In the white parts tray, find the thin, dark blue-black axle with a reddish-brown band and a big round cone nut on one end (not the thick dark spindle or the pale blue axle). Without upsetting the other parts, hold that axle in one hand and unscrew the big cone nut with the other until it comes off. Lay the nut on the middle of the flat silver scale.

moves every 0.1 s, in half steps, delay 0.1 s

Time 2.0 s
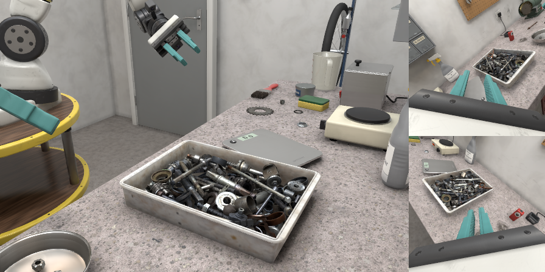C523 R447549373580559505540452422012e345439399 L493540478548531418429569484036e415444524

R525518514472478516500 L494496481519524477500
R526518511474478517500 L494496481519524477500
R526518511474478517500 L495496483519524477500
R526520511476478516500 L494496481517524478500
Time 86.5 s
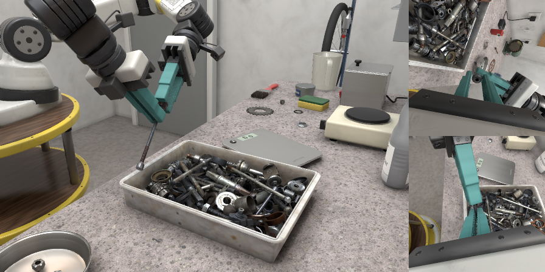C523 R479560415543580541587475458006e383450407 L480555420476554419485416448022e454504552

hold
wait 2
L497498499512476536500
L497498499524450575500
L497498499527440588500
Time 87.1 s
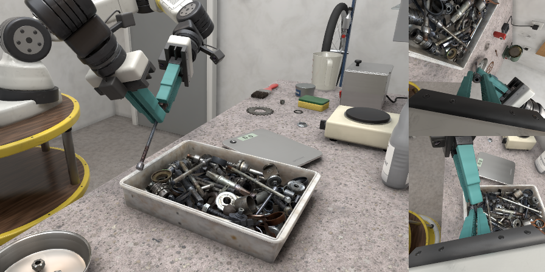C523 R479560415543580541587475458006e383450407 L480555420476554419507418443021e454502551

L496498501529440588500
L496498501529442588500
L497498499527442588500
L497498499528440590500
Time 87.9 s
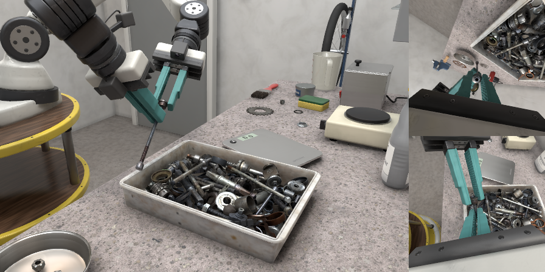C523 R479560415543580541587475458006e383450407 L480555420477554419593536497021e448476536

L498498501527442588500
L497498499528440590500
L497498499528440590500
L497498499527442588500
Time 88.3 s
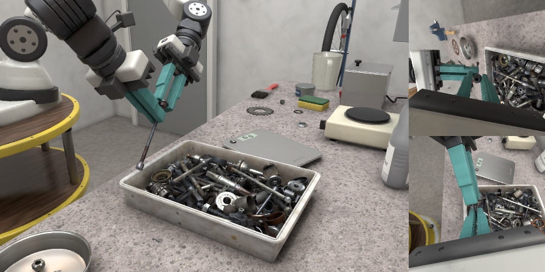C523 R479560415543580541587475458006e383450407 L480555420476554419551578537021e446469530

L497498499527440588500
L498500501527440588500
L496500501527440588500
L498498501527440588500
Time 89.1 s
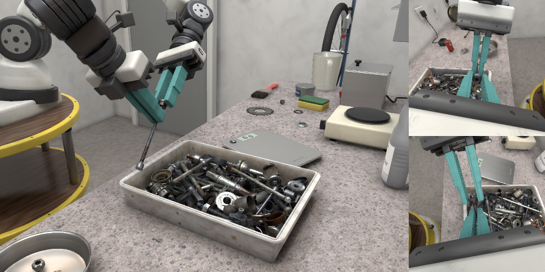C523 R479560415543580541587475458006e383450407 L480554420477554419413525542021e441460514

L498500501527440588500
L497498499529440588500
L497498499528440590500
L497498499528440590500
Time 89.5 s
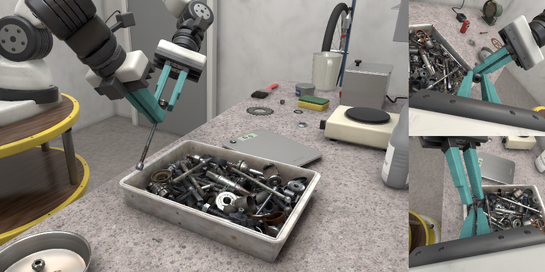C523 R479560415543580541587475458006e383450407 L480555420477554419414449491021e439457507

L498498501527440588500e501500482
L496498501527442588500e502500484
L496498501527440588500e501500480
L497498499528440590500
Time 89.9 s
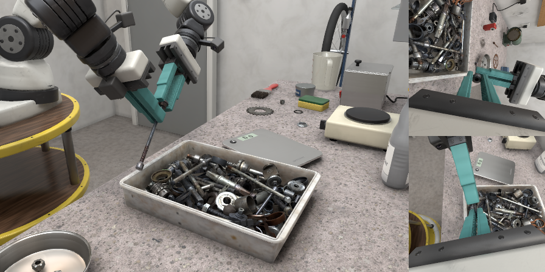C523 R479560415543580541587475458006e383450407 L480554421476554419467418454021e439456504

L497498499525444583510
L498500501517466552508
L498498501506488519500
hold
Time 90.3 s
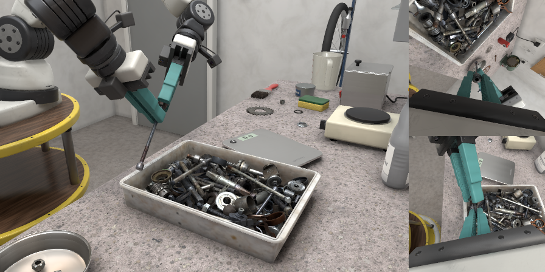C523 R479560415543580541587475458006e383450407 L480554420476554419525423441031e438456500

hold
L496500500
hold
hold
L498498501
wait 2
L497498499489524461500
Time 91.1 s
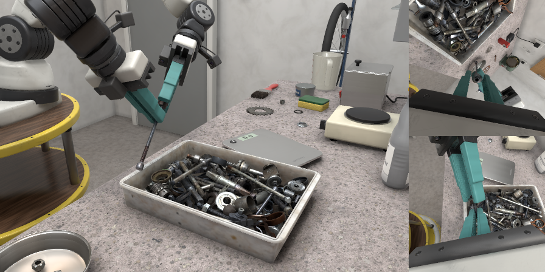C523 R479560415543580541587475458006e383450407 L480554421476554419524423441029e438456500

L497498499478550425500
L496498501473560412500
L498498501473560412500
L498500501472560410500
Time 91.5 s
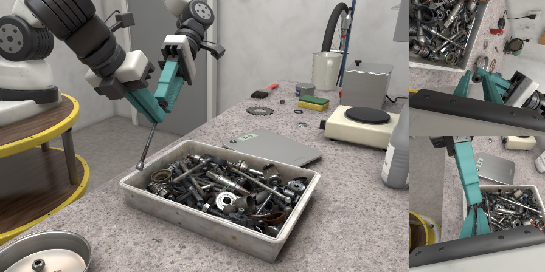C523 R479560415543580541587475458006e383450407 L480554421476554419462418456029e439456504

L497498499472560410500
L498498501472560410500e510512526
L496498501473560412500
L498498501473560412500
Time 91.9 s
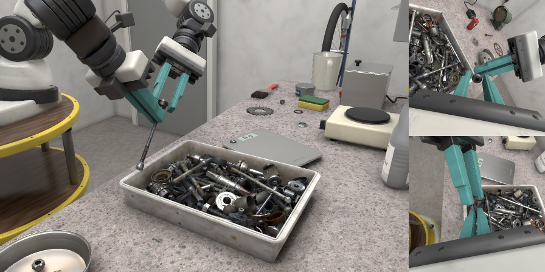C523 R479560415543580542587475458006e383450407 L480554421476554419408460500029e440458509

L497500499472560410500
L497500499472560410500
L498498501473560412500
L496498501473560412500
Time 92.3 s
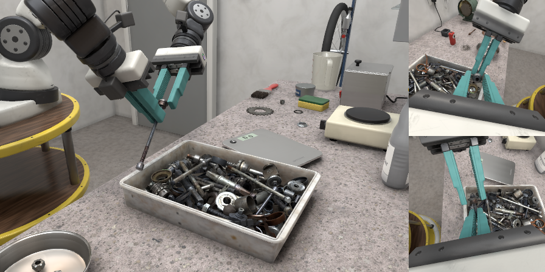C523 R479560415543580541587475458006e383450407 L480555420476554419415528544029e441460514

L496498500472560410500
L497498499472560410500e513522533
L498498501472560410500e514526535
L498498501473560412500e514526535
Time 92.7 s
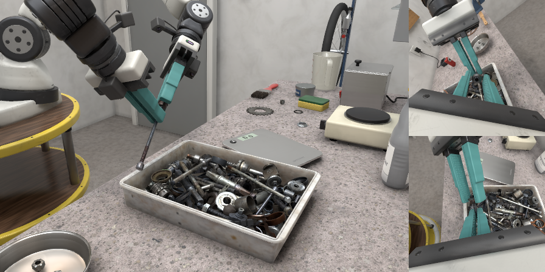C523 R479560415543580542587475458006e383450407 L480554420477554419478578558029e443464522

L497498499475560411500
L497498499474560409500
L496498501472560410500
L496500501473560412500
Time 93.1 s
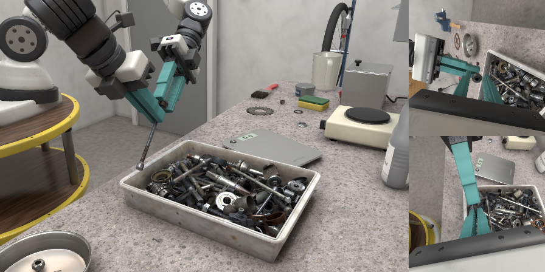C523 R479560415543580541587475458006e383450407 L480554420477554419556575535029e445469530

L497500499473560412500
L497498499473560412500
L498498501473560412500
L497498499472560410500
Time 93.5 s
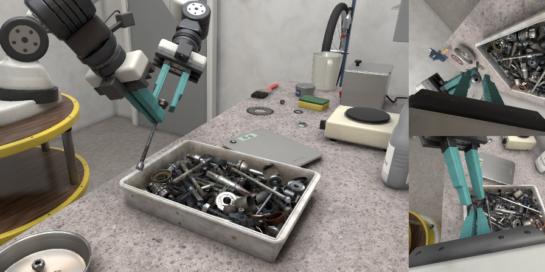C523 R479560415543580541587475458006e383450407 L480555421476554419596524487029e448478538

L497498499472560410500
L496498500473560412500
L496498500473560412500
L497498499473560412500
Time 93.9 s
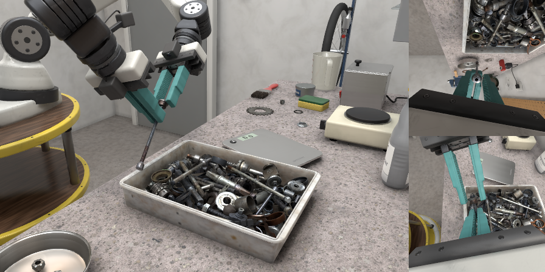C523 R479560415543580541587475458006e383450407 L480554421476554419573456448029e451489546

L497500499473558412500
L498500501473558412500
L496498500475556417500
L497498499483534448500e512550513
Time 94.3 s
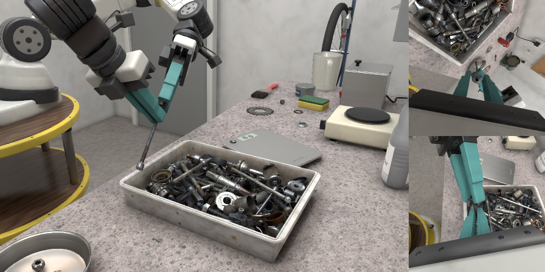C523 R479560415543580541587475458006e383450407 L480555421476554420503418443029e454501551

L497498499494512481500e506528504
Le504508499
L496498500500500500471
hold
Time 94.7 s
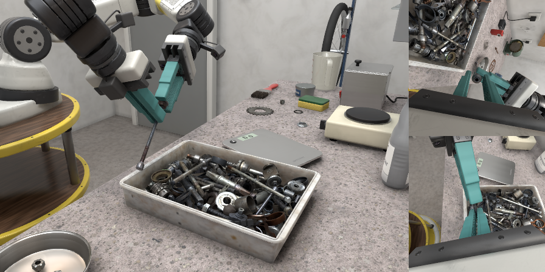C523 R479560415543580541587475458006e383450407 L480555421476554420484416448029e454505552

hold
L497498499
hold
hold
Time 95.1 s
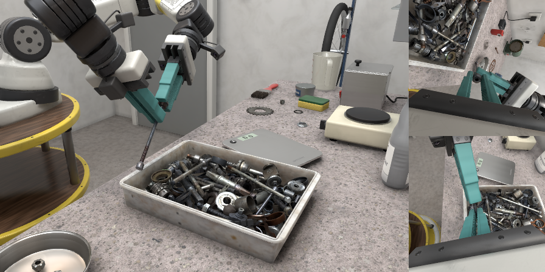C523 R479560415543580541587475458006e383450407 L480555421476554419484416448021e454505552

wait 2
L497498499511474539500
L497498499522450575500
L497498499527440588500
L496498500529440588500
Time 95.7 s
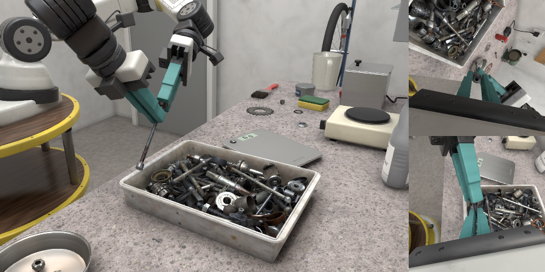C523 R479560415543580541587475458006e383450407 L480554421476554419518420442021e453500550

L496498500529440588500
L497498499527442588500
L497498499527442588500
L497498499530442589500
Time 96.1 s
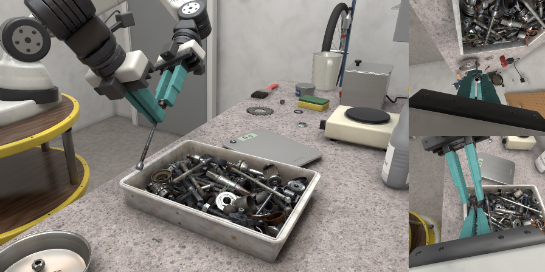C523 R479560415543580542587475458006e383450407 L480554421476554419583467454021e450487545

L496498500530442589500
L496498500527440588500
L497500499527440588500
L497500499527442588500
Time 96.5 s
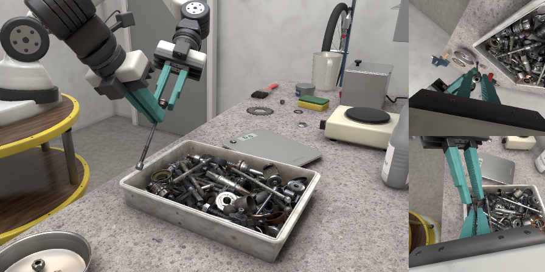C523 R479560415543580541587475458006e383450407 L480554421477554419590544503021e447474535

L497498499527442588500
L496498500527440588500
L496498500527440588500
L497498499527442588500
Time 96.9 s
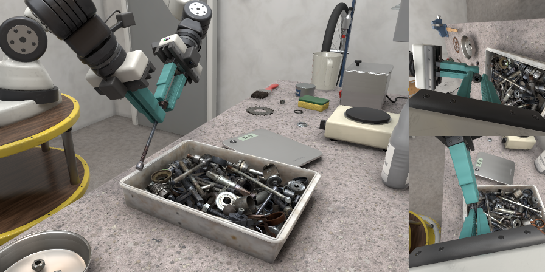C523 R479560415543580541587475458006e383450407 L480554421476554419542581542021e445468529

L497498499528442590500
L497500499528440590500
L497500499527440588500
L498498501529440588500
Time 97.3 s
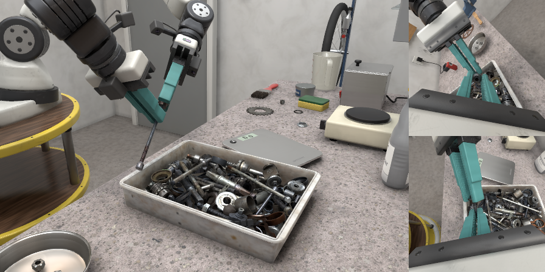C523 R479560415543580541587475458006e383450407 L480554421476554419463572559021e443463520

L498498501529440588500
L496498500527440588500
L497500499527440588500
L497500499528440590500
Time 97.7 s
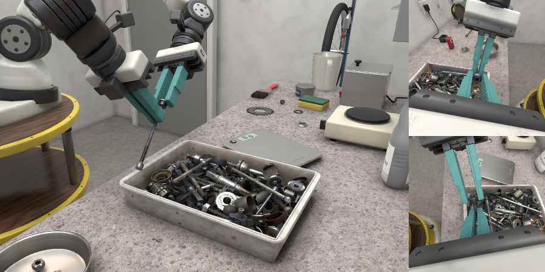C523 R479560415543580541587475458006e383450407 L480554421477554419409516537021e441459513

L498498501528440590500
L496498501527442588500
L496498500527442588500
L497498499528440590500
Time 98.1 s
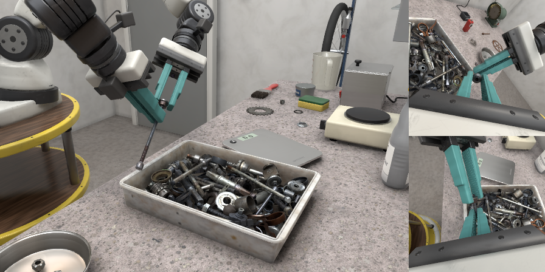C523 R479560415543580541587475458006e383450407 L480554421477554419414449491021e439457508

L497498499528440590500
L498498501527440588500
L498498501527440588500
L497500499525444583510e503502486
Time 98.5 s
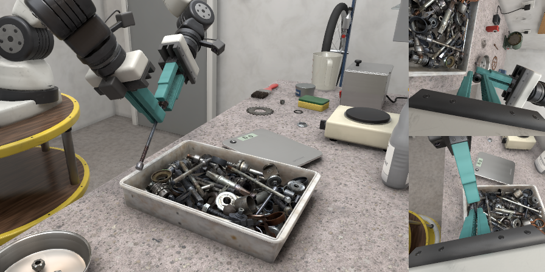C523 R479559415543580541587475458006e383450407 L480554421476554419486416448021e438456502

L497500499515466552508
L496498501506488519500
hold
hold
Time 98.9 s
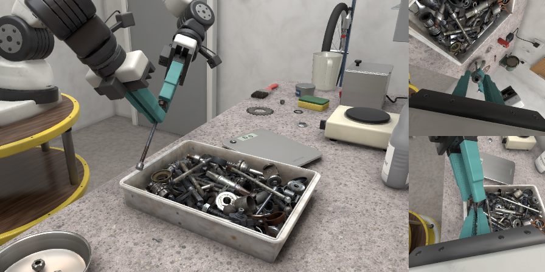C523 R479560415543580541587475458006e383450407 L480554421476554419525423441029e438456501

L497500499
hold
hold
hold
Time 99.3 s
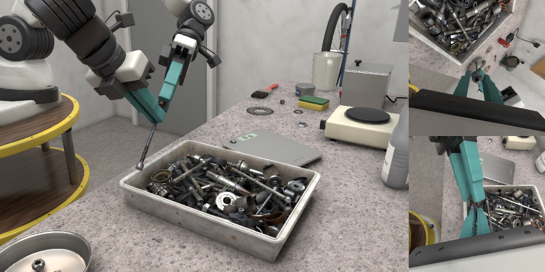C523 R479560415543580541587475458006e383450407 L480554421476554419524423441029e438456501

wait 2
L498498501489524463500
L498498501478550425500
L498498501473560412500
L497498499472560410500
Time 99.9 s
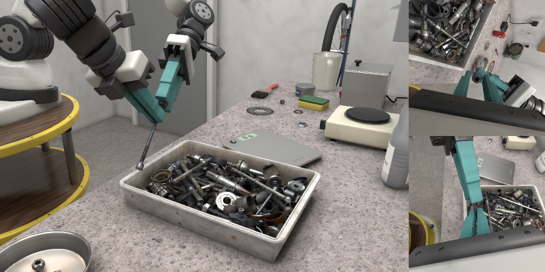C523 R479560415543580541587475458006e383450407 L480554421476554420472417452029e438456503

L498500501472560410500
L496498501472560410500
L497498499473560412500
L497498499473560412500e512514525
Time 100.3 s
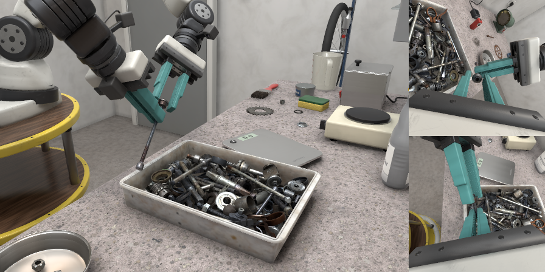C523 R479560415543580541587475458006e383450407 L480554421476554419412453494029e439457507

L498498501472560410500
L498498501472560410500
L496498500473562412500
L498500501473560412500
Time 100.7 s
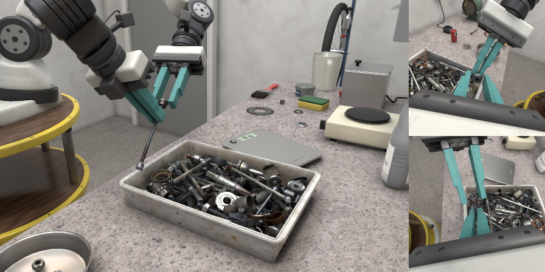C523 R479560415543580541587475458006e383450407 L480554421476554420411520540029e441459513

L498498501472560410500
L496498500472560410500
L496498500472560410500
L498498501473560412500e514526535
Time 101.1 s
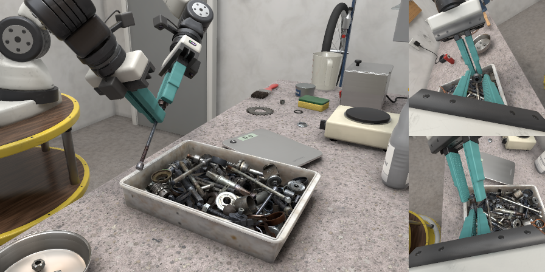C523 R479560415543580541587475458006e383450407 L480554421476554419468574559029e442462519

L498498501473560412500
L498500501472560410500
L496498500472560410500
L497498499473560412500
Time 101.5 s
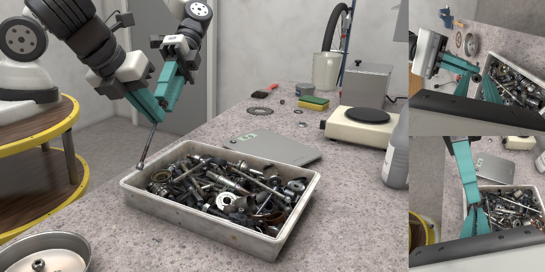C523 R479560415543580541587475458006e383450407 L480554421476554419538582544029e444466526

L497498499473560412500
L497498499472560410500
L496498500472560410500
L498500501473560412500
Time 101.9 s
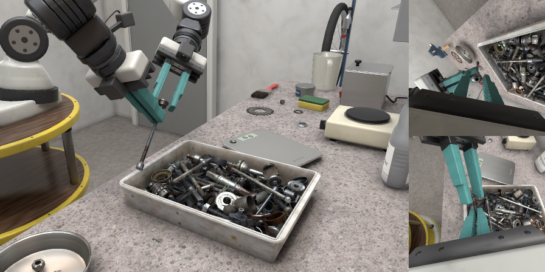C523 R479560415543580541587475458006e383450407 L480554421476554419595532493029e447475536

L498500501473560412500
L497498499473558412500
L496498500473558412500
L496498500472560410500
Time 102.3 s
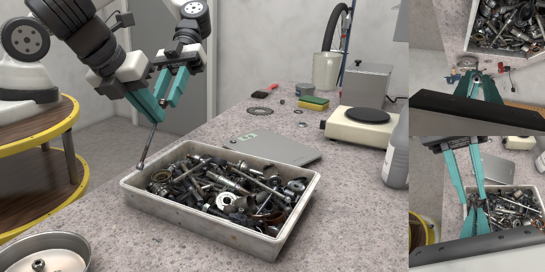C523 R479560415543580541587475458006e383450407 L480554421476554419585472456029e449483542

L497498499472560410500
L497498499473560412500
L497498499473560412500
L497498499475554417500
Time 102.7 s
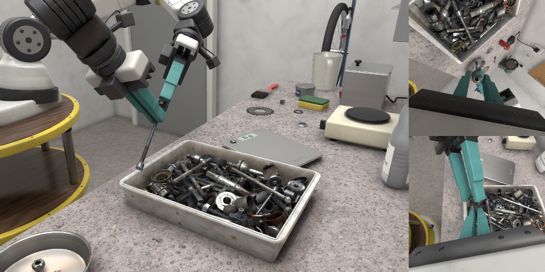C523 R479560415543580541587475458006e383450407 L480554421476554419522422441029e452495549

L498500501483534448500e510550513
Le506528504
hold
L496498500500500500471
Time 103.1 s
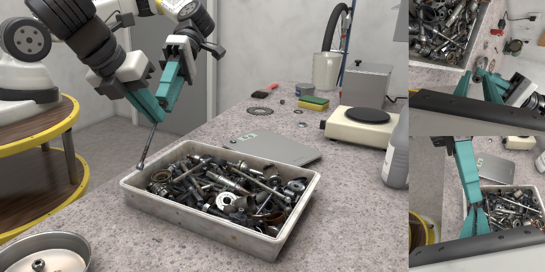C523 R479560415543580541587475458006e383450407 L480554421476554419484416448029e454505552

L496498500
hold
hold
hold
hold
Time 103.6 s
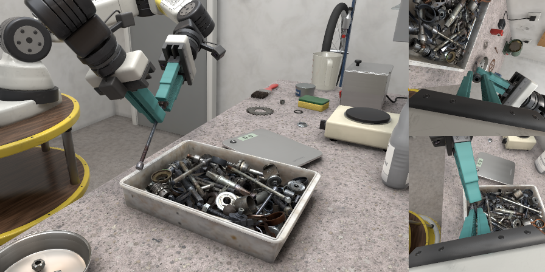C523 R479560415543580541587475458006e383450407 L480554421476554419484416448021e454505552

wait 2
L497498499513474538500
L497498499524450575500
L496498500529440588500
L496498500529440588500
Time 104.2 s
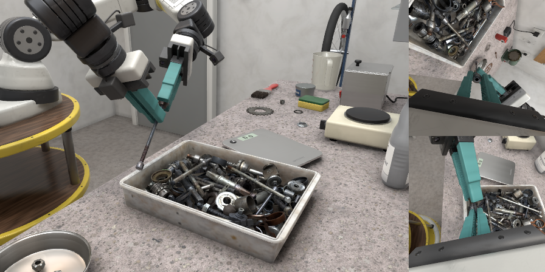C523 R479560415543580541587475458006e383450407 L480554421476554419528424441021e452496549

L496498500527440588500
L497498499527442588500
L497498499529442588500
L497498499529442588500
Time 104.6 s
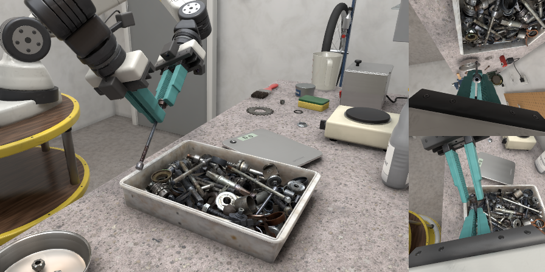C523 R479560415543580541587475458006e383450407 L480554421476554419588476458021e450484543

L496498500528440590500
L496498500528440590500
L496498500527442588500
L497498499527442588500
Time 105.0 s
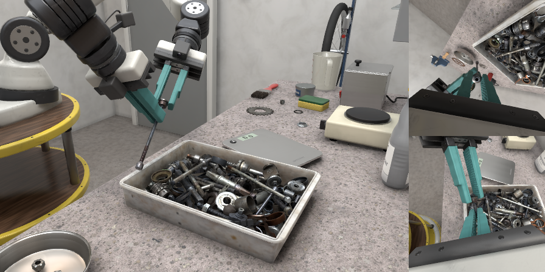C523 R479560415543580541587475458006e383450407 L480554421477554419590544504021e447474535

L497498499527442588500
L497498499527440588500
L497498499527440588500
L497498499527440588500
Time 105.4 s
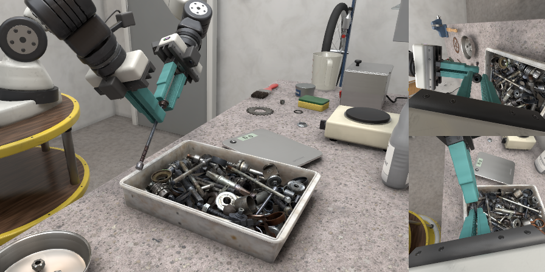C523 R479559415543580541587475458006e383450407 L480554421477554419533583546021e444466526

L497498499527440588500
L497500499527440588500
L498500501527440588500
L498498501527440588500
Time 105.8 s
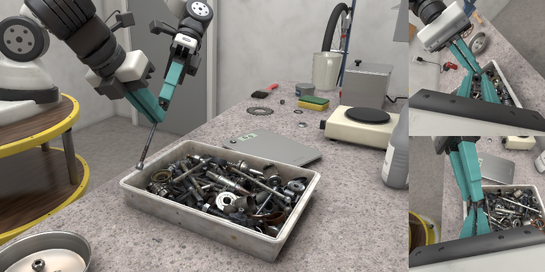C523 R479560415543580541587475458006e383450407 L480554421476554419454567558021e442462518

L498498501527440588500
L496498500528440590500
L497500499528440590500
L497500499527440588500
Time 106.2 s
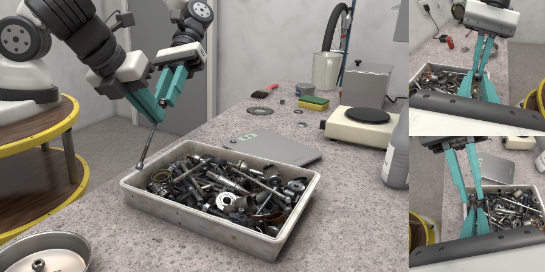C523 R479560415543580541587475458006e383450407 L480554421476554419409516537021e441459513

L498500501527440588500
L496498501527442588500
L496498500528442590500
L497498499528440590500e501500482
